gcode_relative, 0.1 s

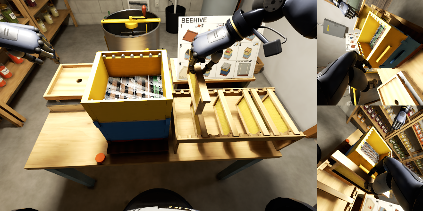R 485 -142 386, 18 0 -98, 0 100 0, 8, tips 15 31 124, 15 62 125, 7 45 63, -10 41 57, -22 41 51. L 528 336 401, 43 0 -91, -1 100 0, 22, tips 15 -21 124, 15 -73 126, 6 -44 74, -10 -40 66, -22 -39 59. Base. Camera 124 -2 701, 59 -2 -81, -3 -100 0

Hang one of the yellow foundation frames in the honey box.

T1 G91 G1 X2.9 Y6.7 Z19.2 A0.0 B0.0 C0.0 S0.0
T1 M100 (thumb) 0.9 -0.6 0.2
T1 M100 (ring) 0.4 1.7 -0.7
T1 M100 (little) -0.4 1.2 -0.1
